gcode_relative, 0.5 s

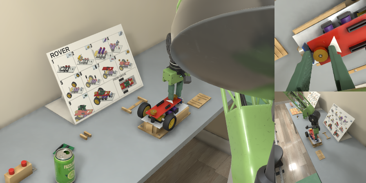R 889 -124 886, 0 -1 -100, -34 94 -1, 32. Base. Camera -384 533 1794, 79 -31 -53, -34 -94 4

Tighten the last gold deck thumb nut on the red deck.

G91 G1 X-0.3 Y0.1 Z0.5 A0.5 B-0.3 C43.3 S31.6
